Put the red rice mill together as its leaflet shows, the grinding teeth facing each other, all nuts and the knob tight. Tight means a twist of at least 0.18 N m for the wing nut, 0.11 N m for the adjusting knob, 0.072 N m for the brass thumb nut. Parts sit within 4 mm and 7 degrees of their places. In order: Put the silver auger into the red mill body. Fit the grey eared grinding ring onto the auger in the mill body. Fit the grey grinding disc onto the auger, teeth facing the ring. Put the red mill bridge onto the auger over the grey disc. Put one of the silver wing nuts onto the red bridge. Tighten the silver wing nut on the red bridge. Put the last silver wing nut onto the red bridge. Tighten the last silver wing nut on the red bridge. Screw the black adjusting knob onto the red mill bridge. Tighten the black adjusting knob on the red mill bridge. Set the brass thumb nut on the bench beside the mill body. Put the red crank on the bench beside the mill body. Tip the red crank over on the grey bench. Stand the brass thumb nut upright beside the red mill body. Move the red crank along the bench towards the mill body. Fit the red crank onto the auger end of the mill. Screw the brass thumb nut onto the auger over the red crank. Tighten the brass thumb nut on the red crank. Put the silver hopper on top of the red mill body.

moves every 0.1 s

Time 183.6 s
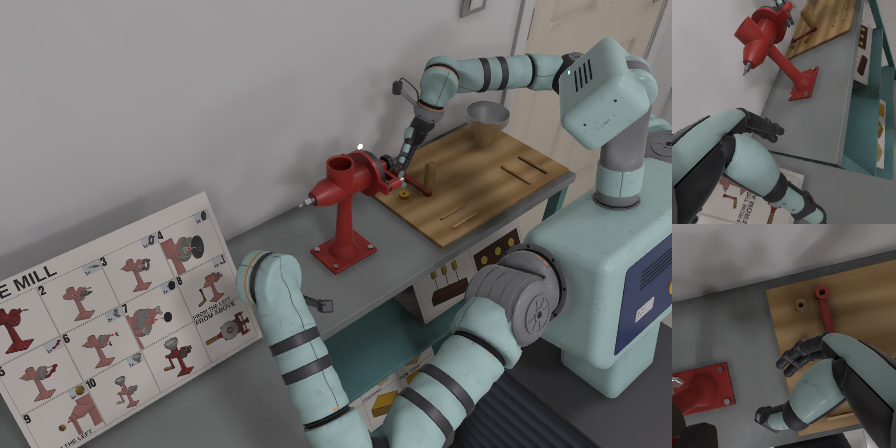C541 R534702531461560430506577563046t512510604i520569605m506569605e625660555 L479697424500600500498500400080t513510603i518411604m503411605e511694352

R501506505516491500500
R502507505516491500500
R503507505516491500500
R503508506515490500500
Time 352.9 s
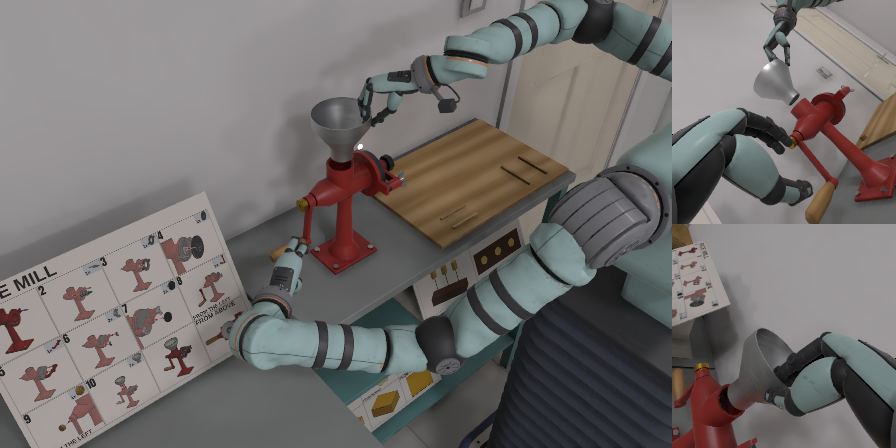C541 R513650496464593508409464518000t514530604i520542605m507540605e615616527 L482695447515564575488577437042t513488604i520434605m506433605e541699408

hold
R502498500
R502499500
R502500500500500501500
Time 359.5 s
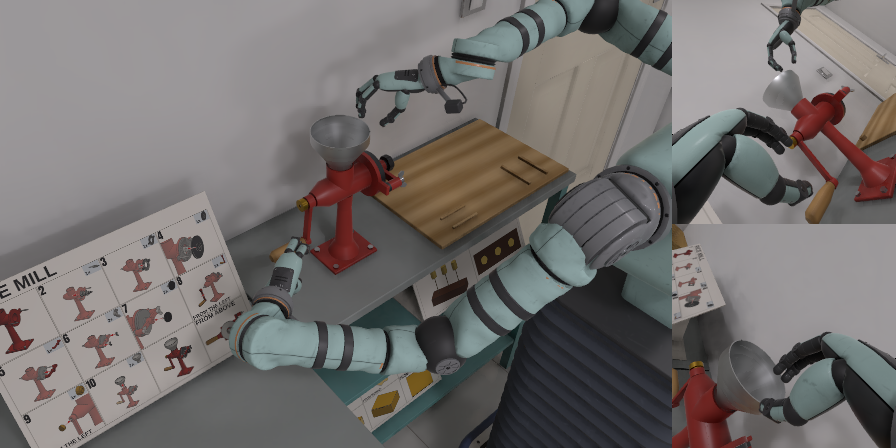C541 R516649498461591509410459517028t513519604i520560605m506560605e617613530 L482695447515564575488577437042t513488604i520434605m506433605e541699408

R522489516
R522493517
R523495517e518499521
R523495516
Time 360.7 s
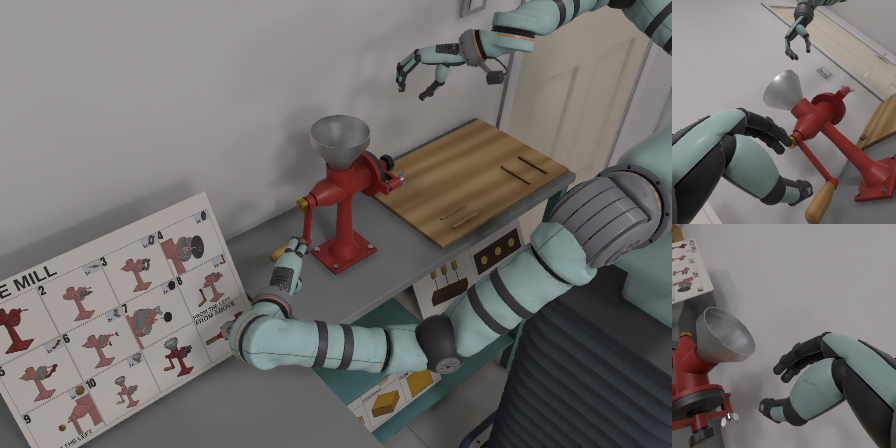C541 R534645512461591509410460517028t513519604i520560605m506560605e634608547 L482695447515564575488577437042t513488604i520434605m506433605e541699408

R502498500
hold
hold
hold
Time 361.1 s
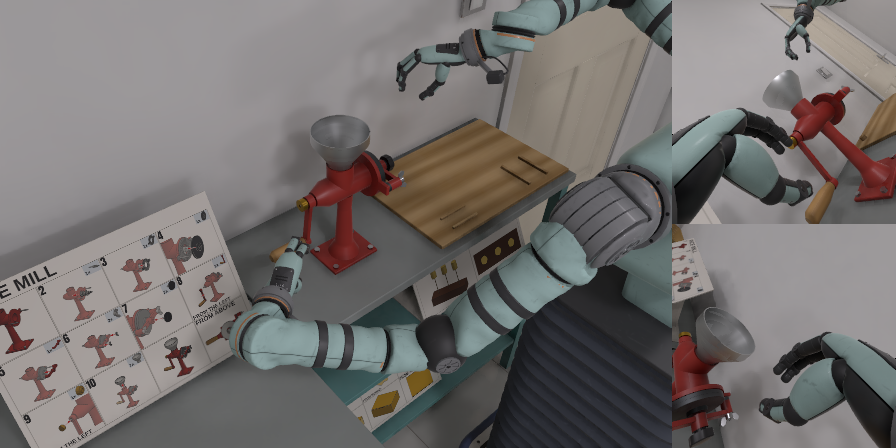C541 R534645512461592509410460517028t513519604i520560605m506560605e635608547 L482695448515564575488577437042t513488604i520434605m506433605e541699408

hold
hold
hold
hold
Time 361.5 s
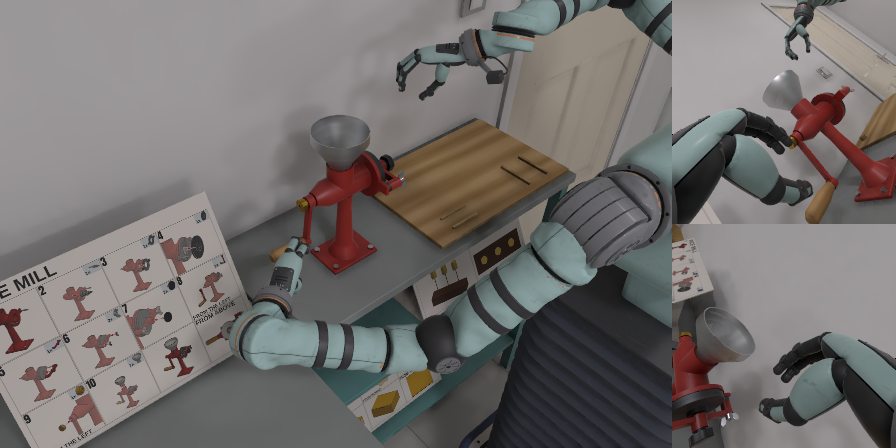C541 R534645512461592509410460517028t513519604i520560605m506560605e635608547 L482695447515564575488577437042t513488604i520434605m506433605e541699408

done
